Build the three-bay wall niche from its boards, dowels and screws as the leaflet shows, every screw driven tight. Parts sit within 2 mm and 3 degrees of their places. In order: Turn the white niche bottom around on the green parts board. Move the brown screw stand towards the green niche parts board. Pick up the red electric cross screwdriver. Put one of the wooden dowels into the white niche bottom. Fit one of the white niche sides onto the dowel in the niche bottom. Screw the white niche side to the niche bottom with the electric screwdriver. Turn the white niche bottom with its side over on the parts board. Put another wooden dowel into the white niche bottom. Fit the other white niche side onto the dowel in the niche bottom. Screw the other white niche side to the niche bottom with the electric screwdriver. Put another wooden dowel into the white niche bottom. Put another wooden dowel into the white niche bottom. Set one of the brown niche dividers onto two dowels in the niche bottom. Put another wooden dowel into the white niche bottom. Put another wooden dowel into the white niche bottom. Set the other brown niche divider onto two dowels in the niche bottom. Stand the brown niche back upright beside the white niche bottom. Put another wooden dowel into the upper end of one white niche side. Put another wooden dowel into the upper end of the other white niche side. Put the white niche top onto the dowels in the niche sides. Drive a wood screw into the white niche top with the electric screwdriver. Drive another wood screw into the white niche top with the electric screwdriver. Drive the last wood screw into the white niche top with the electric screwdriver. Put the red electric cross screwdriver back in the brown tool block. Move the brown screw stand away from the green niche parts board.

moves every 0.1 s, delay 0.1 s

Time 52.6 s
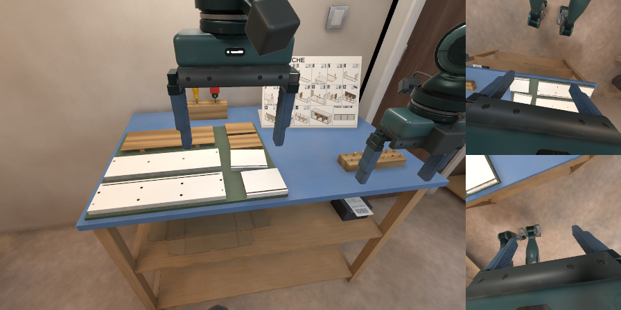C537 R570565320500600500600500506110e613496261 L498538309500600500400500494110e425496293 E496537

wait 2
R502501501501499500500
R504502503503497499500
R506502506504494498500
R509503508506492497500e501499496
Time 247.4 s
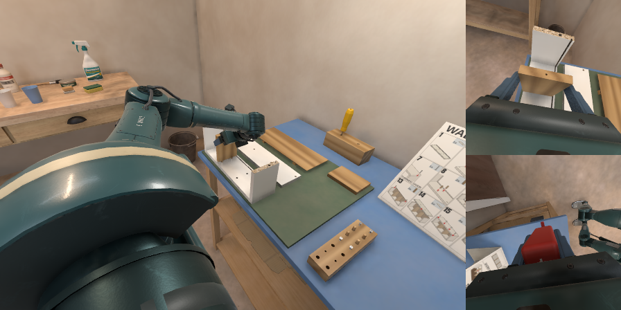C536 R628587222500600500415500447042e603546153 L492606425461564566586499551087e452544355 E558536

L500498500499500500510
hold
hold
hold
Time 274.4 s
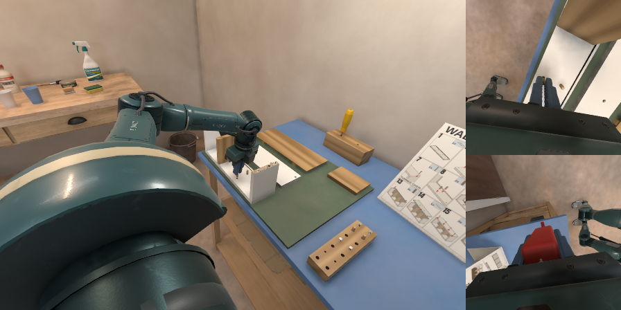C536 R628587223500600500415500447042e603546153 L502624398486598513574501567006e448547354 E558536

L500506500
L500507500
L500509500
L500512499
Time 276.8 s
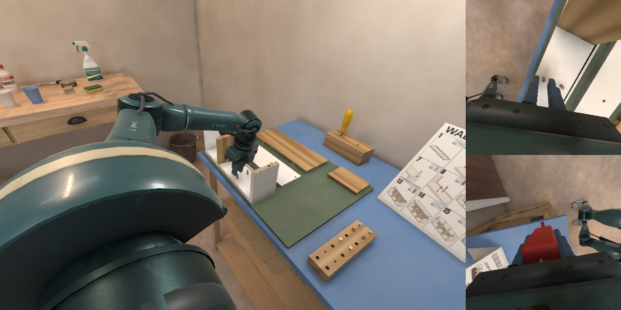C536 R628587223500600500415500447042e603546153 L502621398486598513574501567018e447547354 E558536

L500453500
L500456500500500500500
L500461500
L500470500
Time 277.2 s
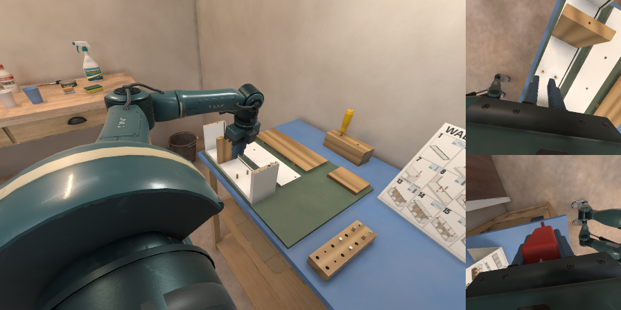C536 R628587223500600500415500447042e603546153 L502602398486598514574501567018e444543353 E558536

L500485500
hold
hold
hold
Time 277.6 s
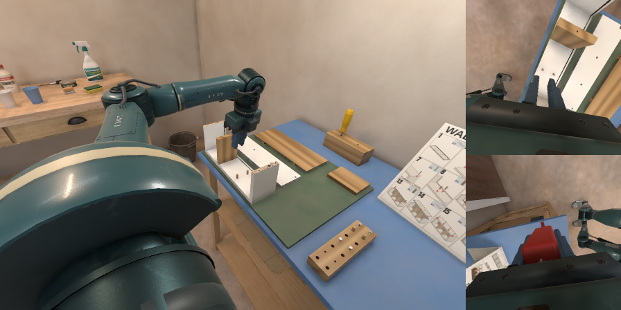C536 R628587223500600500415500447042e603546153 L502594398486598513574501567018e444542353 E558536

hold
B503504500
B510511500
B519519500
B526526500
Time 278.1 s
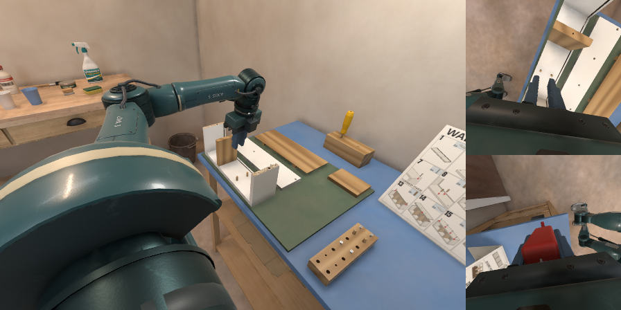C535 R628587223500600501415500447042e603546152 L502594398486598514574501567018e444542352 E558536

B528529500
B527529500
B524524500
B518518500
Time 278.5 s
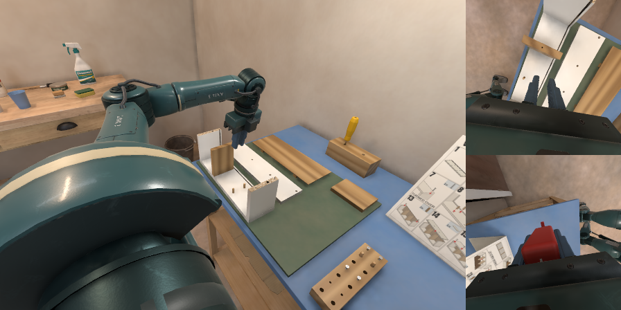C536 R628587223500600500415500447042e603546151 L502594398486598513574501567018e444542351 E558536

B509510500
hold
hold
hold
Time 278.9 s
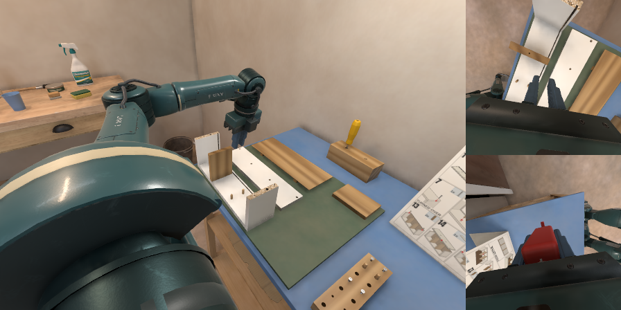C536 R628587223500600500415500447042e603546153 L502594398486598513574501567018e445542353 E558536

hold
hold
hold
hold
hold
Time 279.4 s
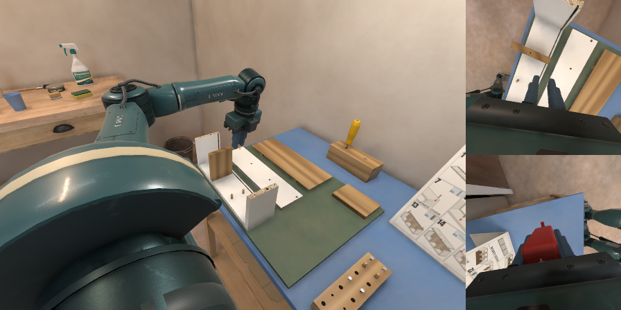C536 R628587223500600500415500447042e603546153 L502594398486598513574501567018e444542353 E558536

L507494499500507499540
L517488496501515498540
L534488492502522497540
L548492490503526497500
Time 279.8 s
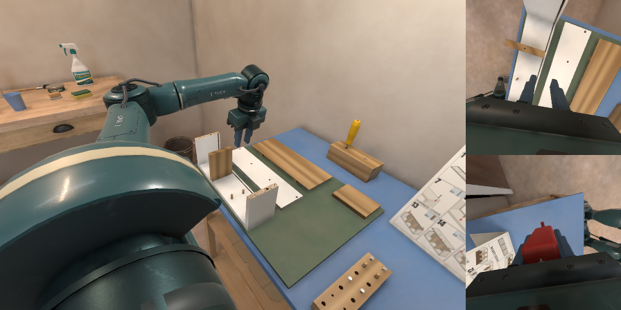C536 R628587223500600500415500447042e603546153 L507591397490598516583499555033e445542353 E558536

L555497488503527497500
L558501487503526497500
L558504486504525498500
L558506486504525498500
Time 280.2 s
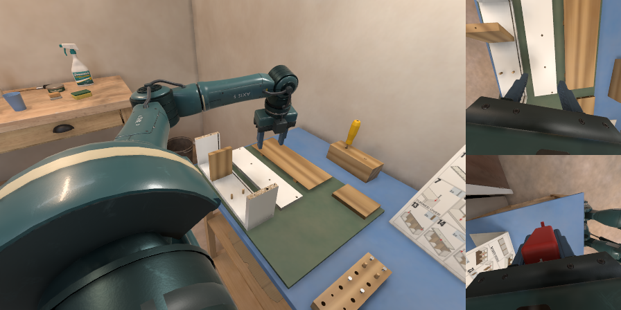C536 R628587223500600500415500447042e603546153 L535590390503597523599493514060e461544357 E558536

L557508486504524498500
L557510486505524498500
L557512486506524497500e537503499
L557513487506523497500
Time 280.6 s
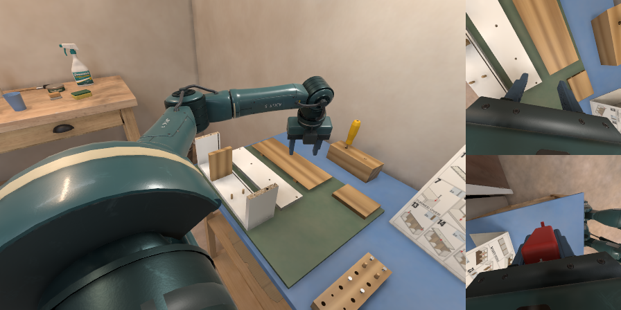C536 R628587223500600500415500447042e603546153 L556594385513596526598491481060e473546357 E558536

L556514487506523498500
L555518486507524498500
L554521487507524498500
L552523488508524498500
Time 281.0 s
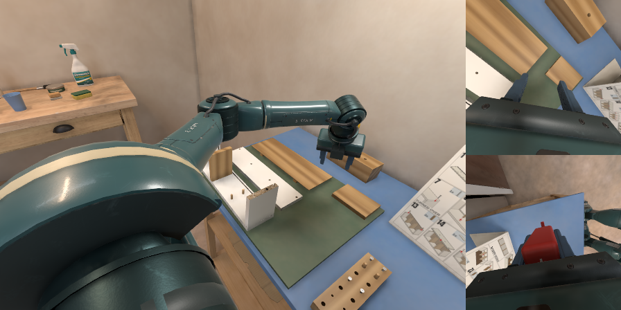C536 R628587223500600500415500447042e603546153 L580601379526593528585492448060e489549355 E558536

L549529488508524497500
L544533489508524497500
L530533493507520497500
L517530496506514498500
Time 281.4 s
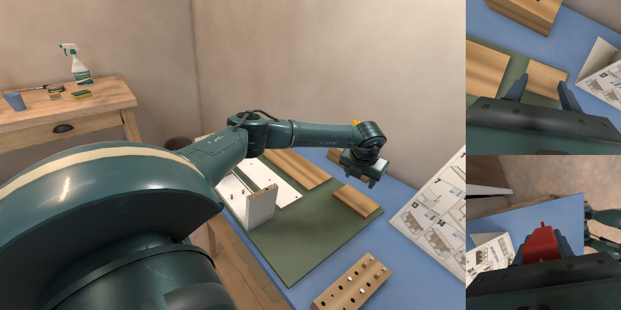C536 R628587223500600500415500447042e603546153 L601614373538589527561497421060e504555348 E558536

L506519500504507499500
hold
hold
L499499500500500499500
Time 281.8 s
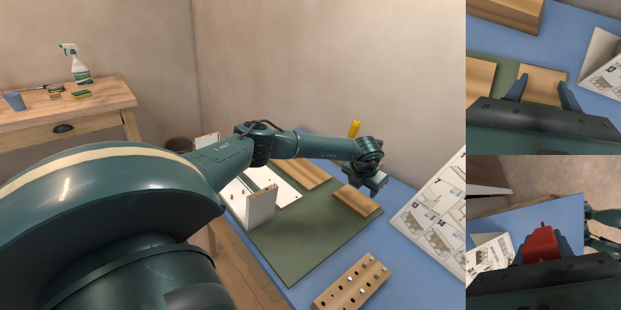C536 R628587223500600500415500447042e603546153 L603620373542587527553501415060e507559346 E558536

hold
hold
L500509500
L499518500
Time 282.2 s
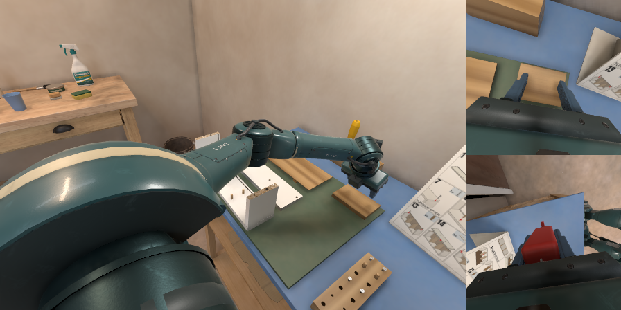C536 R628587223500600500415500447042e603546153 L603620373543586527553500415060e507559346 E558536

L499521500
L499519500500501500500
L500515499
L498510498
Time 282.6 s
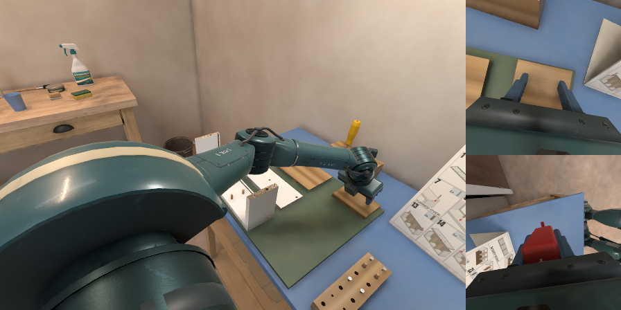C536 R628587223500600500415500447042e603546153 L603629373543587526553500415060e508563344 E558536

L490506494
L480506488
L473507485
L472507484
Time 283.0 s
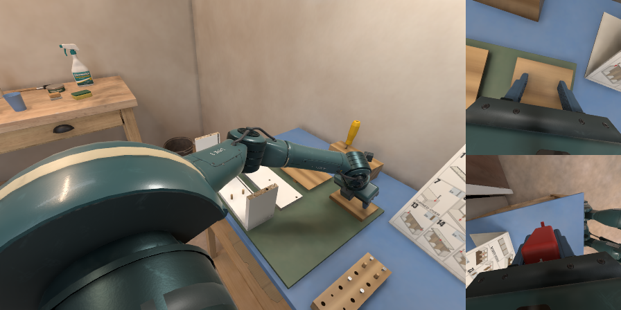C536 R628587223500600500415500447042e603546153 L599629370544586527553499415060e503564347 E558536

L471508484
L471508483499500503500
L471509483e479498507
L474509485e481497506
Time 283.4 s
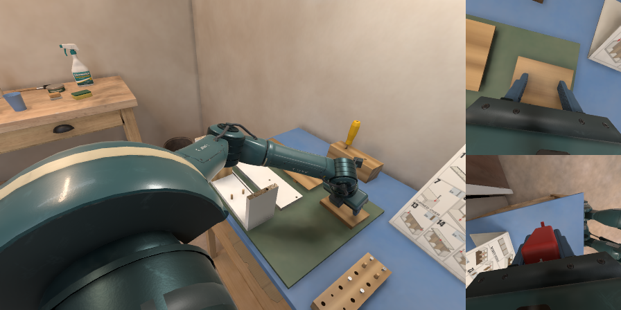C536 R628587223500600500415500447042e603546153 L588629363544586527553499415060e492563351 E558536

L482509490
L490509495
hold
hold
L495499498500502504540
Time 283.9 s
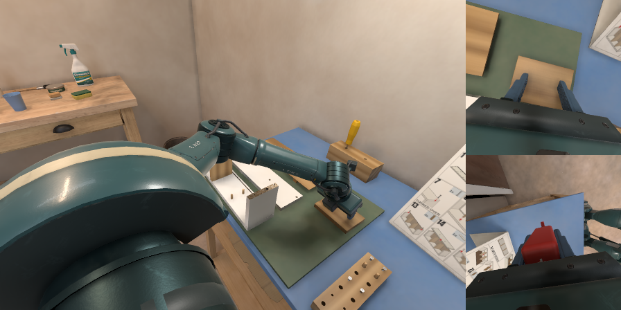C536 R628587223500600500415500447042e603546153 L583629360544586527553499415060e487562353 E558536

L495488498500505507540
L499474498502511512540
L501465497504518518533
L501463495505522522500
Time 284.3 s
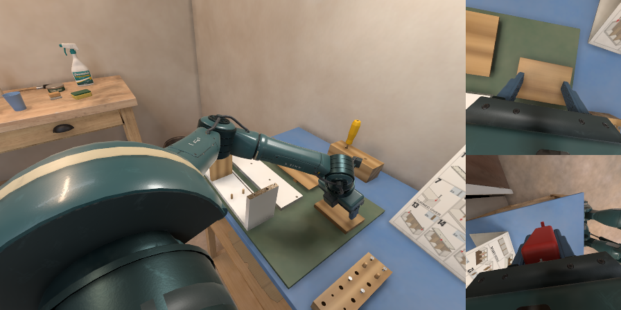C536 R628587223500600500415500447042e603546153 L582624359538589525545505411079e488558353 E558536

L501465495505524523500
L502471495505524523500
L502477495505524523500
L502484495506524523500
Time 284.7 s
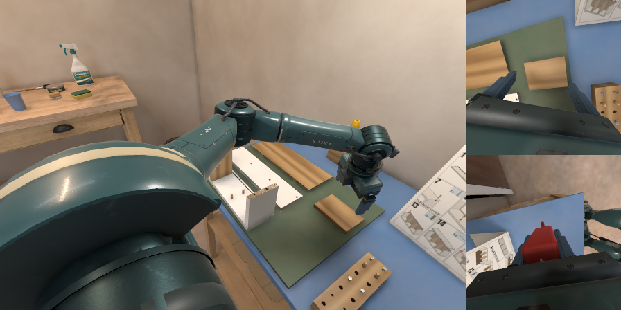C536 R628587223500600500415500447042e603546153 L582610357515596523508522403103e500549352 E558536

L502491495506524523500
L503499496505524523500
L503506497505524523500
L503514497506525523500
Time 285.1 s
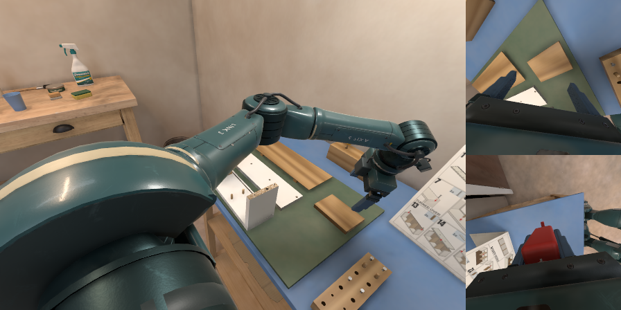C536 R628587223500600500415500447042e603546153 L584606355489594531460524412103e517545342 E558536

L503521497506525523500
L503527497506524522500
L503530498505523521500
L502526499504520519500
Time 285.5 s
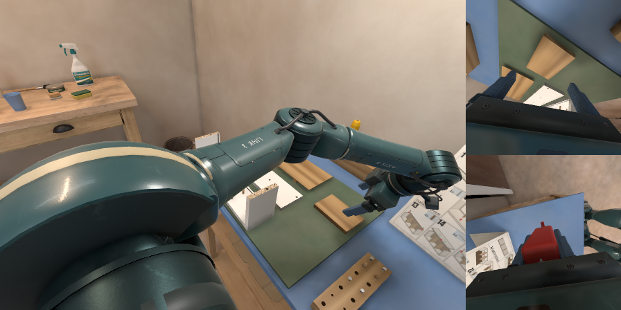C536 R628587223500600500415500447042e603546153 L585614354474586544429514431103e526548334 E558536

L501519500504515514500
L501509500502509507500
L500503500
L500500500500500500500
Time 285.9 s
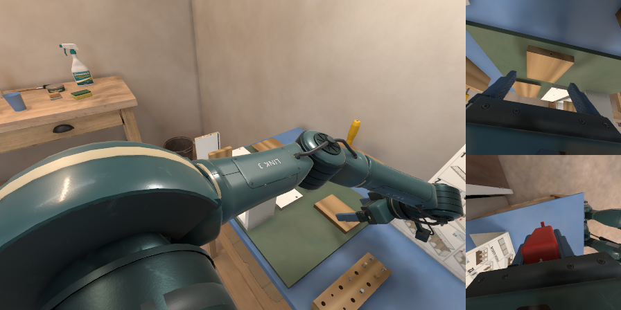C536 R628587223500600500415500447042e603546153 L585623353468577555413499450103e532554325 E558536

hold
hold
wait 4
L499500500
hold
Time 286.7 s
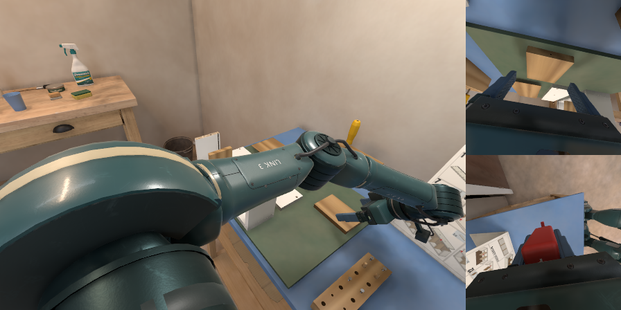C536 R628587223500600500415500447042e603546153 L585623353468577555413499450103e532554325 E558536

hold
hold
L500508499
L499516499501500499500
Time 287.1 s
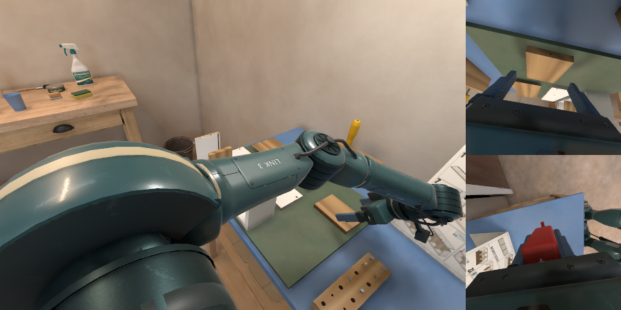C536 R628587223500600500415500447042e603546153 L585624353468577555413500450103e533555325 E558536

L499519499
L499516500
L500514500
L500511499
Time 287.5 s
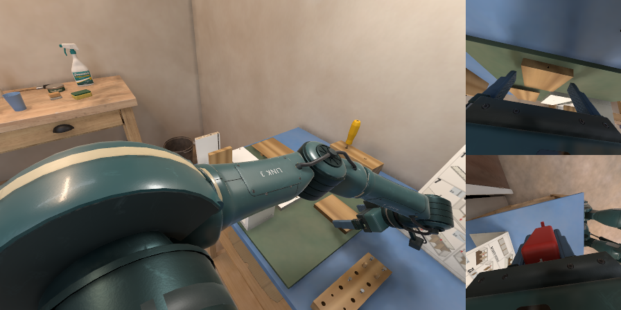C536 R628587223500600500415500447042e603546153 L585631353468576556413501450103e533559322 E558536

L500506499
hold
hold
L499500500500500500460
L500500500500500500460
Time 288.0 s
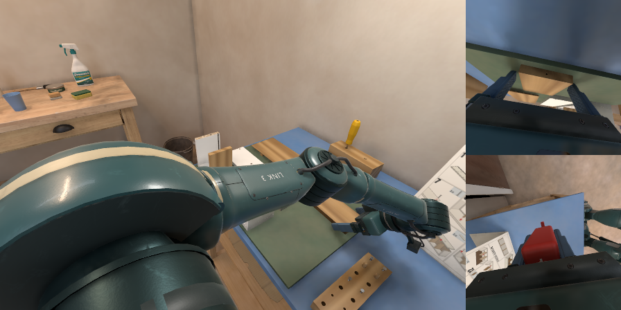C536 R628587223500600500415500447042e603546153 L585633353468576556413501450103e533560321 E558536

L500500501500500500460
L500500500500500500460
L500500500500500500490
L500500500500500500490
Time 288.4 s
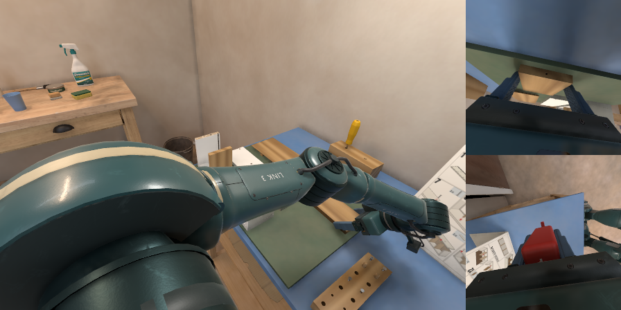C536 R628587223500600500415500447042e603546153 L585633353468576556413501450087e533560321 E558536

L500500500500501500490
hold
L499499500500500500500
L499491500
L500481500
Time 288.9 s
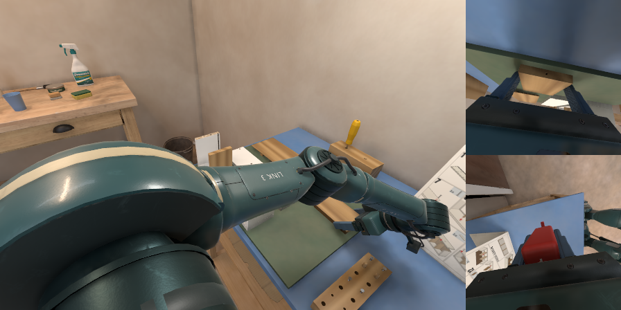C536 R628587223500600500415500447042e603546153 L585632353468576556413500450087e533559322 E558536

L501468500
L500459500
L500453500
L499452500
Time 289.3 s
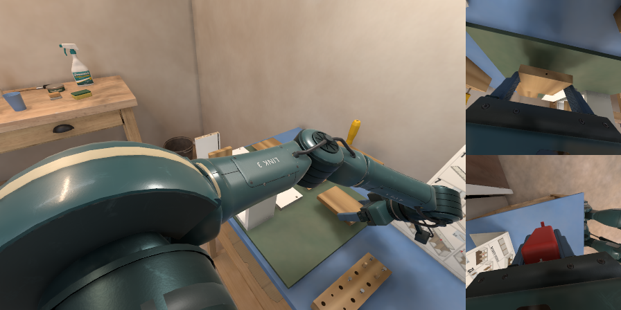C536 R628587223500600500415500447042e603546153 L585618353469577556413501451087e531549328 E558536

L499451500
L499451500
L499457500
L500465500
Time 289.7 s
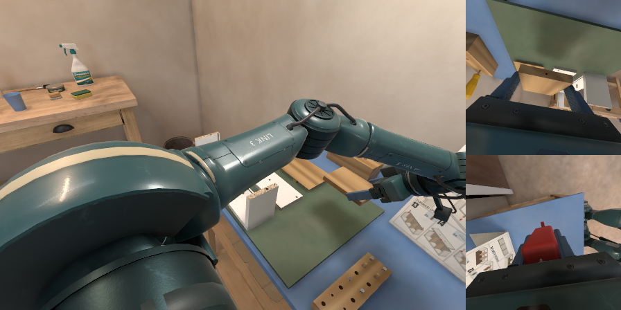C536 R628587223500600500415500447042e603546153 L585599353469577556413501451087e529540331 E558536

L500479500
hold
hold
hold
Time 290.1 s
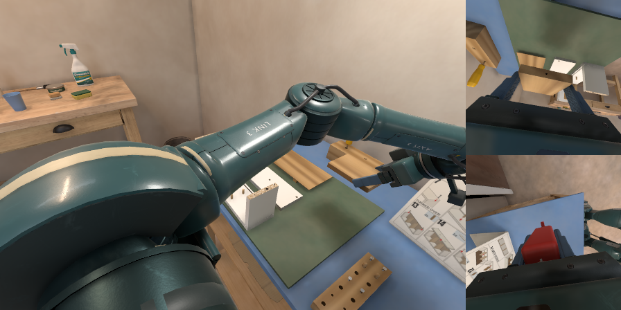C536 R628587223500600500415500447042e603546153 L585590353469576556413501451087e528535332 E558536

B499500503
B497500514
B493501528
B490502542
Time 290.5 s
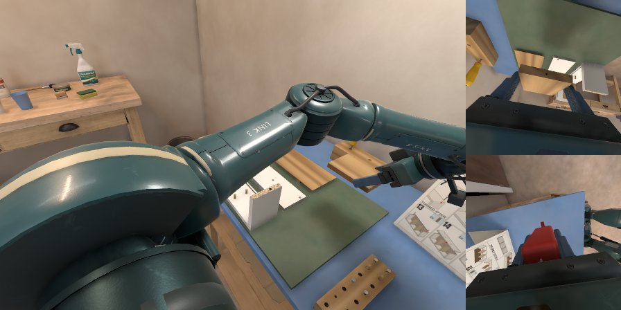C536 R628587223500600500415500447042e603546153 L585590353468576556413501451087e528535332 E558536

B487503554
B485503564
B483503570
B482503573
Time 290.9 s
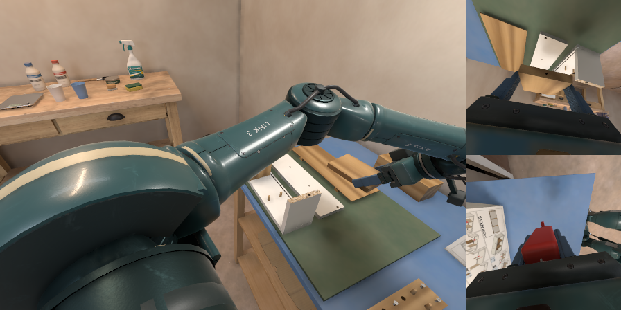C536 R628587223500600500415500447042e602546150 L585590353469576556413501451087e532535331 E558536

B482503574
B484502569
B486502563
B488502553
